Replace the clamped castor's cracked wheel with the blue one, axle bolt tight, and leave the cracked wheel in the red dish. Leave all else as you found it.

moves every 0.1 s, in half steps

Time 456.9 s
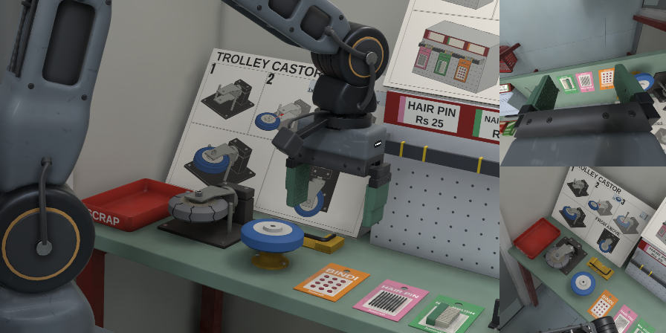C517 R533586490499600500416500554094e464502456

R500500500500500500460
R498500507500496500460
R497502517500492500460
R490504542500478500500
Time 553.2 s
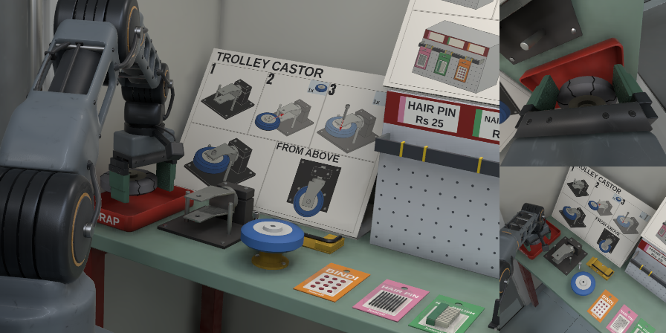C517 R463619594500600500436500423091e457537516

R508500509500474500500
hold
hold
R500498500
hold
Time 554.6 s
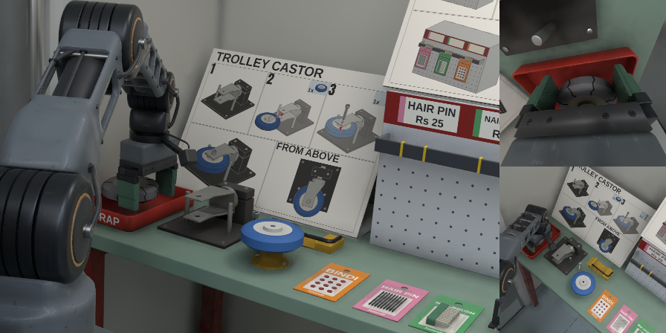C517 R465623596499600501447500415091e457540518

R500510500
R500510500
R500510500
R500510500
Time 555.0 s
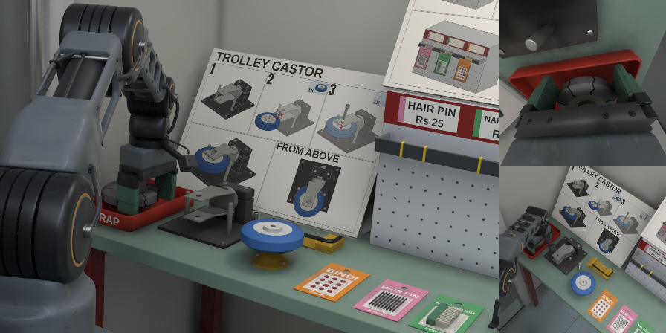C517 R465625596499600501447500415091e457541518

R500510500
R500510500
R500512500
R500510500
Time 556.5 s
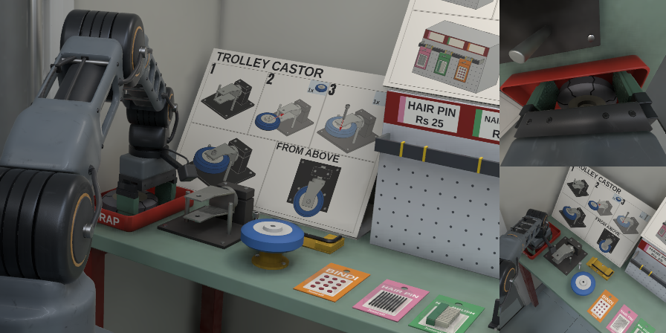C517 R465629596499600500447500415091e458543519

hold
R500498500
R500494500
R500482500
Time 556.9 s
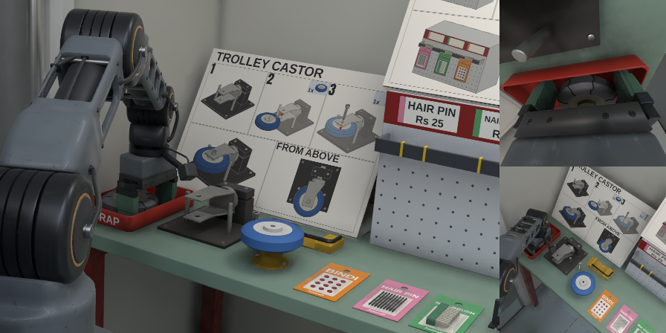C517 R465628596499600501447500415094e458543519

R501464499
R501440499500502500500
R503420497
R512422486500510500500
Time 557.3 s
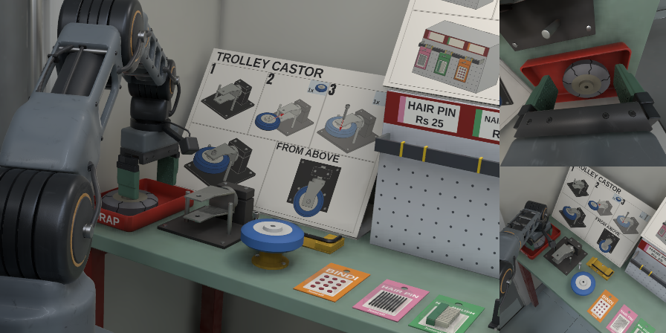C517 R465615596499600501446500416094e457538516

R526436470500524500500
R547460450499544501500
R564480434499560501500
R574496424499568501500
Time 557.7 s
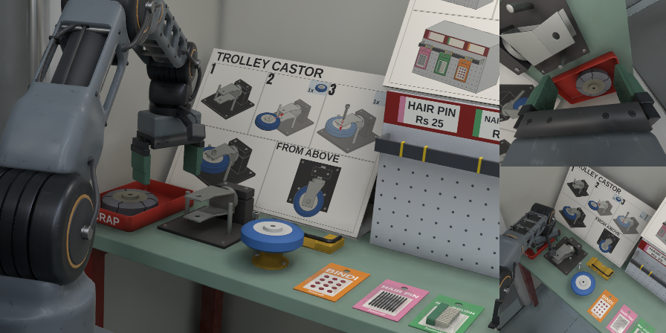C517 R476608584499600501420500439094e461527508

R576498420499570499500
R576498417499570499500
R574498418500570500500
R576498420499572501500
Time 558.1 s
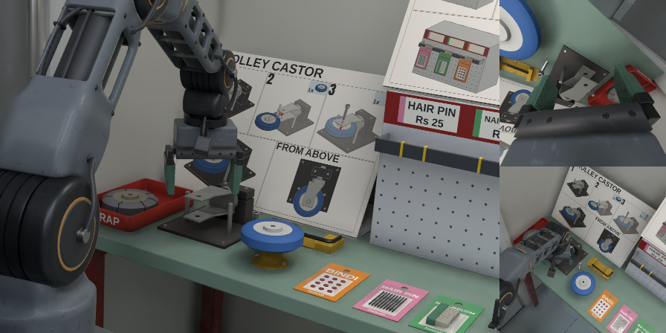C517 R492608567500600501401500487094e466518497

R577498419499572501500
R577500419497570500500
R574500421499570499500
R564504434499560499500
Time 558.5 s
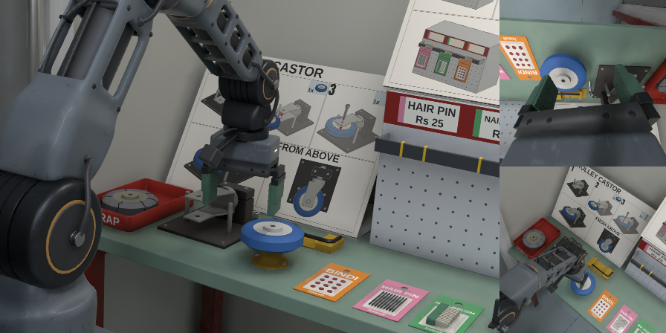C517 R507608551500600500407500537094e471514488

R548510449500546500500
R529514470500528500500
R514512486
R503508497
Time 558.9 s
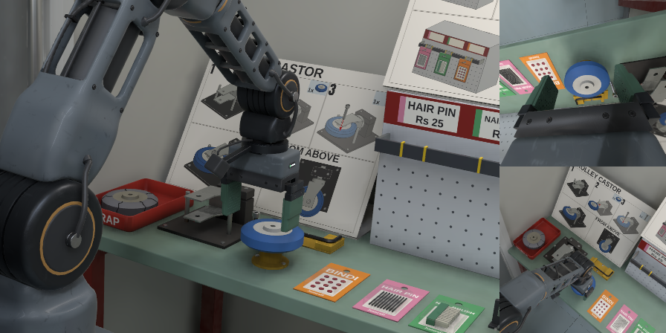C517 R513610545500600501415500553094e474513485

hold
hold
hold
hold
R500504500
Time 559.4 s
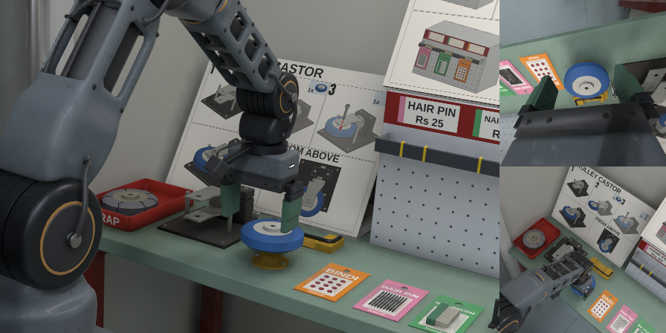C517 R513610545500600500415500552094e474513486

R500512500
R500526500
R500536503
R501540504499502501500
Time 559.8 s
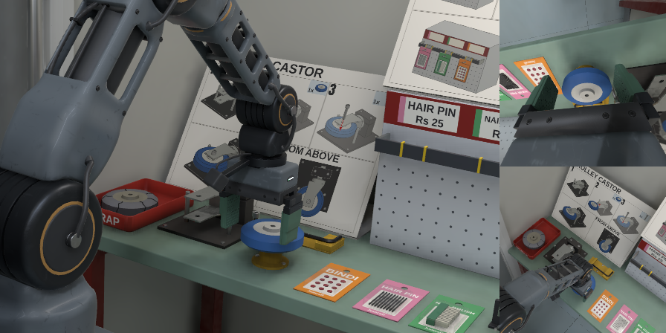C517 R513616545500600500415500552094e475515488

R503538506
R503532506500500500500
R503522506
R503512503
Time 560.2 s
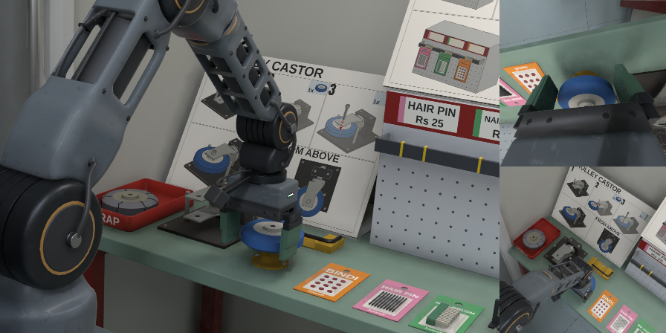C517 R513622546500600500415500553094e478518491

R501506501
hold
hold
R500500500500500500477
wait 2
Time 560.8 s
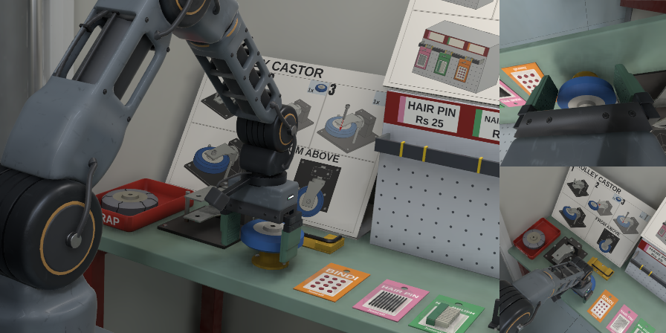C517 R513623547500600500415500553094e478519492

hold
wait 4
R500498500
R497496500
R487494501
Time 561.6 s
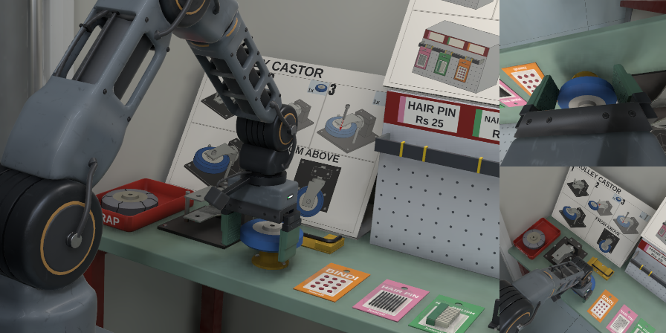C517 R513622546500600500415500553090e478518492

R476492504
R457492507501500499500
R443494513
R433496517504500499500
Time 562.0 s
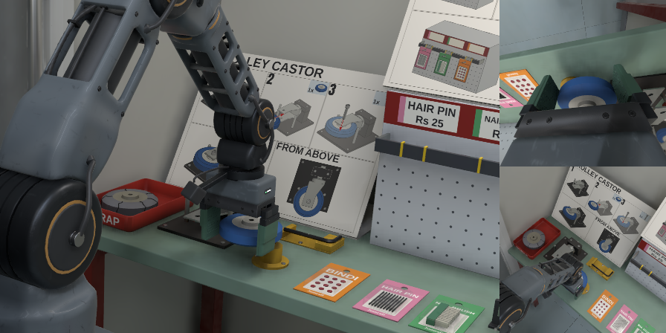C517 R503621548501600500415500553090e474516491

R430500522506500497500
R430500528507500496500
R430502536509500495500
R433502539510500496500
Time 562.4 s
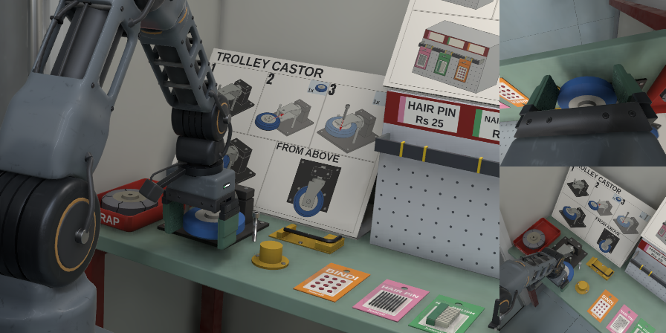C517 R488622555504600505415501553090e467515492

R437502538510500496500
R448502533507500496500
R463502527507500496500
R477500519
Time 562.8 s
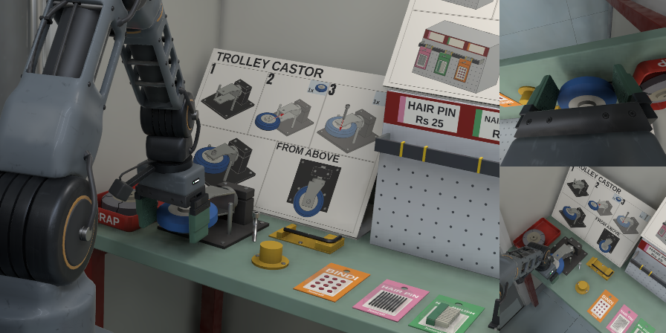C517 R479622561507599511415500553090e461516495

R488500511
R496498504501500499500
hold
R500498500
hold
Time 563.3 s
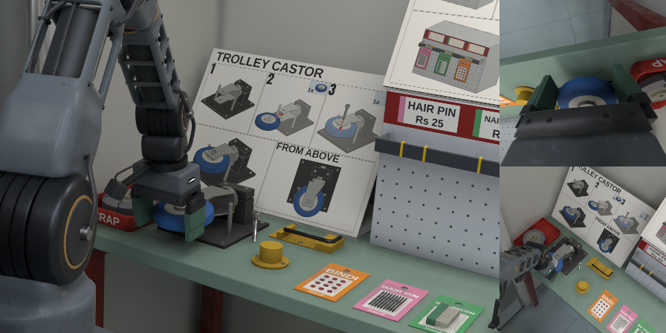C517 R478622562507599511415500553090e461516495

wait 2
R503498500
R504498504503500500500
R506498506
R506498506
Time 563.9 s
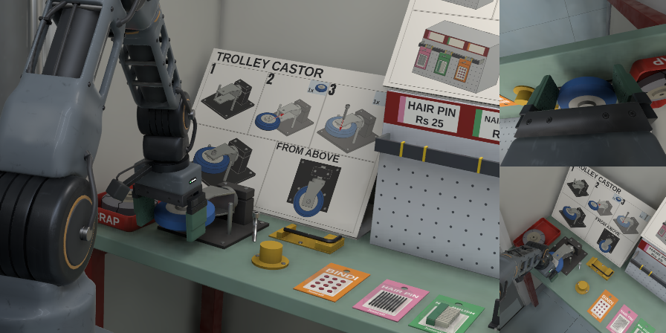C517 R478622563507599512415500553090e461516495

R504498504501500499500
R503500506
R501500504
R503500503
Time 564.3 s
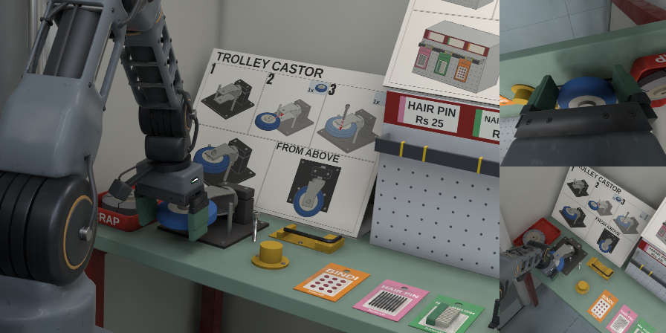C517 R479623564508599513415500553090e461516496

R503498503499500501500
R503496503496500504500
R503496506493498504500
R504494507491500505500
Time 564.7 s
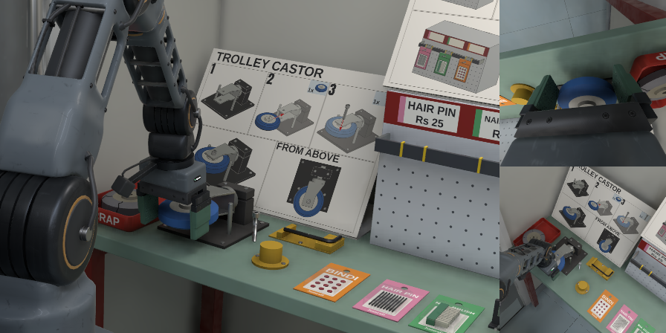C517 R479622565505599510415500552090e462517497

R504494507490500507500
R506494506491500505500
R506494506491500505500
R505494509
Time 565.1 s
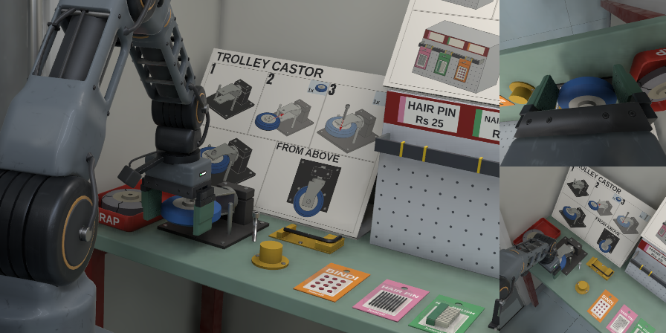C517 R480621566501600503415500553090e463520499

R507498510497500503500
R507498510
R507498510
R507498510
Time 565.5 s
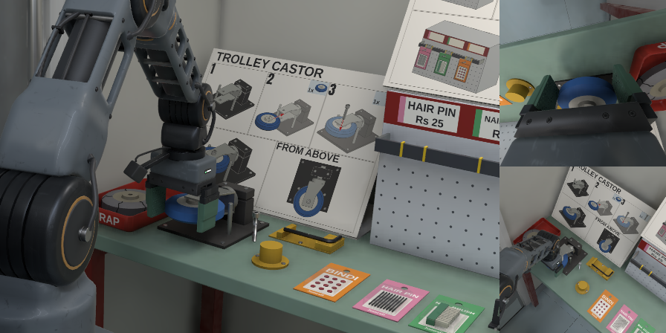C517 R482621568500600501415499553090e464521501

R505498509
R504498507
R503498506
hold
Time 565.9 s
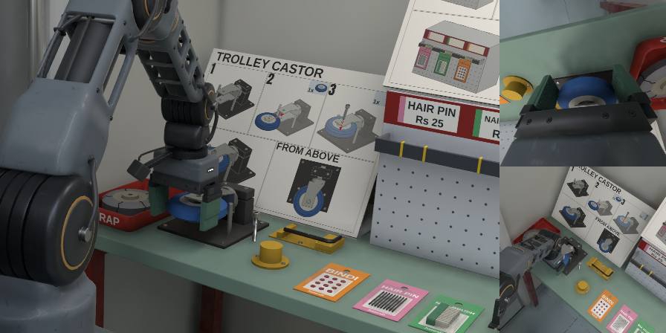C517 R483621570500600501415499553090e465522502

R501498501
hold
hold
R500500500500500500510
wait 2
R499496499
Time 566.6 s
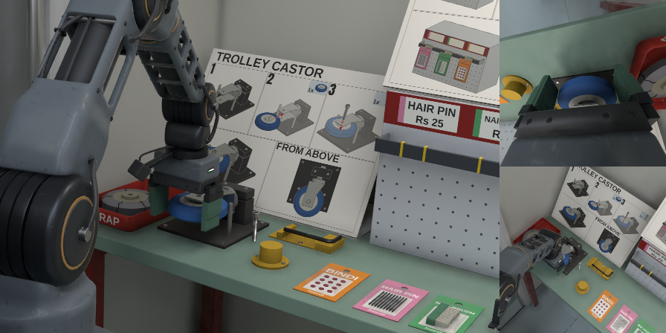C517 R483621570500600501415499553093e465523502

R497494497
R497480494
R497460491500500500460
R509450495500500500460
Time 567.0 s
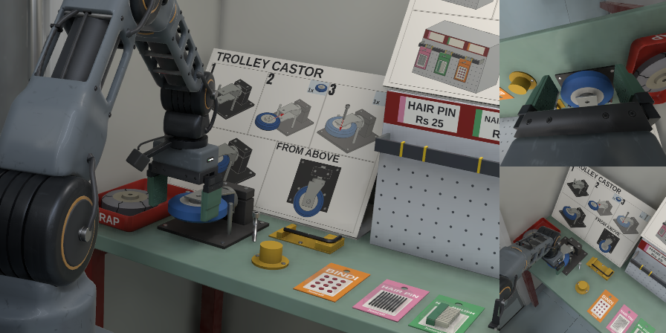C517 R482615569500600501415499553094e464520500

R523454501499500499460
R544468508
R560484514500500500460
R570498516499500501460
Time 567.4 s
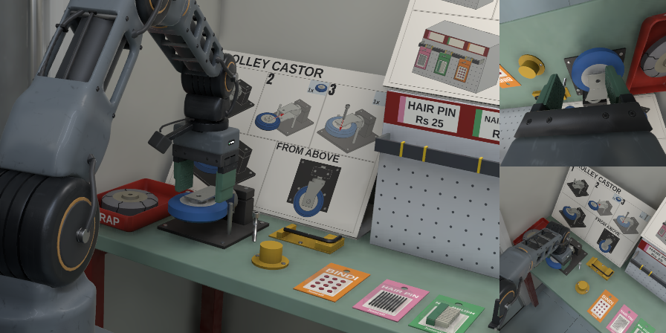C517 R492609571500600501415500553064e467520499

R575502517499500501464
R573500516
R570500516
R560506514
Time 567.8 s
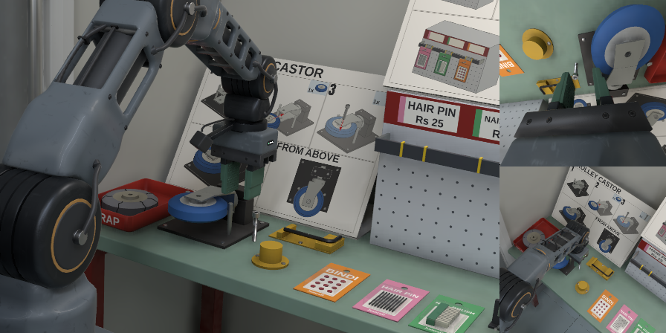C517 R507610574499600500415499552033e474526503

R546514511
R528516506
R513514502
R503508500
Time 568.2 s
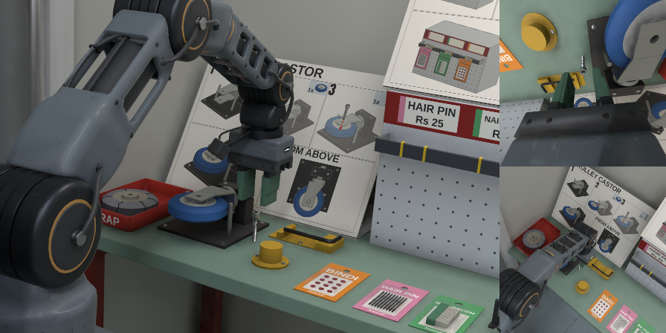C517 R512613576499600500415499552033e478531505

R500504500
hold
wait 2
R500502500500500500491
R500508500
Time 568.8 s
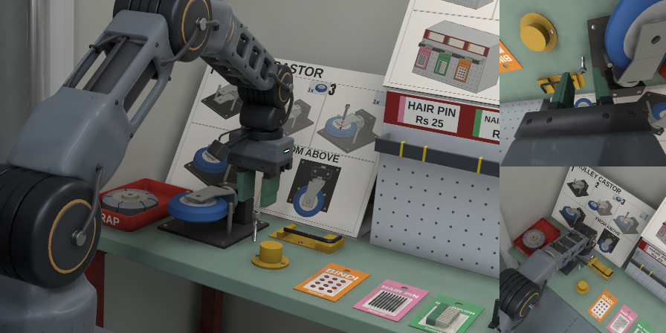C517 R512613576500600500415500552033e478531505

R499516501
R499524501
R500524500
R500520500
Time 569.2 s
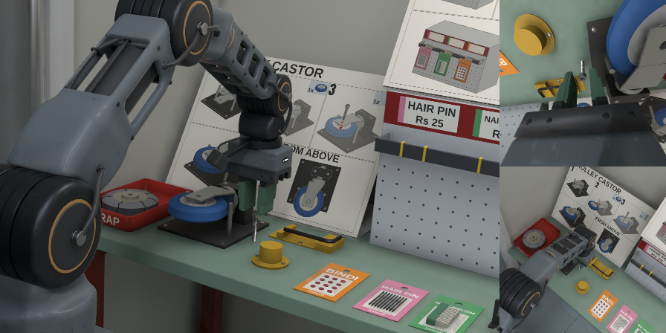C517 R512617576500600500415500552024e479532506

R500512500
R500506500
hold
R500500500500500500477
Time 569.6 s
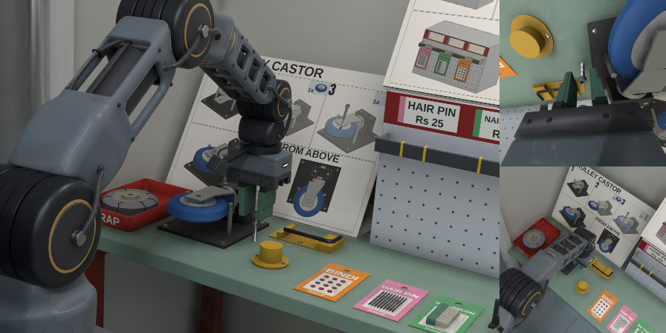C517 R512619576500600500415500552024e479533507

hold
hold
hold
hold
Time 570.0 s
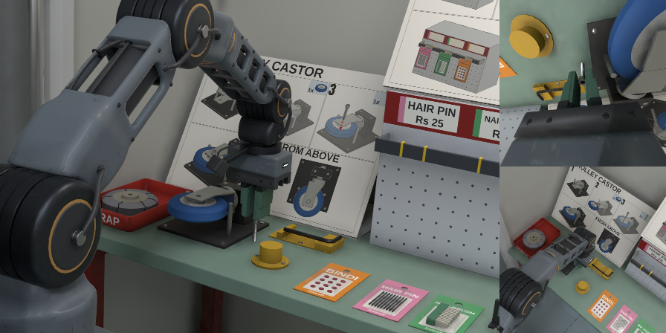C517 R512619576500600500415500552012e479533507

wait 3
R500498500
R500492500500498500500
R500482500500484500500
R500470500500464500500
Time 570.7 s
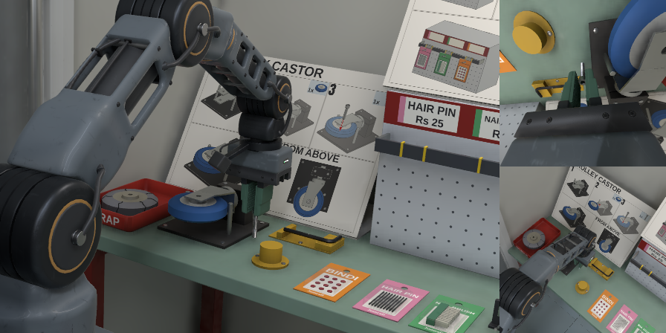C517 R512617576499600500411500545012e478532506

R500460500499438499500
R500452500500418497500
R500448500500406500500
R500446500500402500500
